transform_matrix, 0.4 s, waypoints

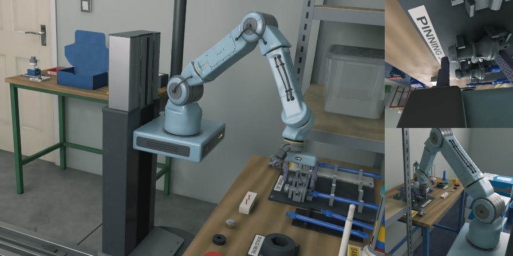R 524 -262 31, -1 -17 -99, 100 -1 -1, 72. Base. Camera 639 -1493 566, -32 89 -31, 93 36 7
matrix: 0.004 1.000 -0.008 0.524 0.986 -0.005 -0.166 -0.262 -0.166 -0.007 -0.986 0.031; gripper: 0.072
base: 0.000 0.000 0.000

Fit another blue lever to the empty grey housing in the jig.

matrix: 0.009 1.000 -0.005 0.525 0.987 -0.010 -0.163 -0.263 -0.163 -0.004 -0.987 0.044
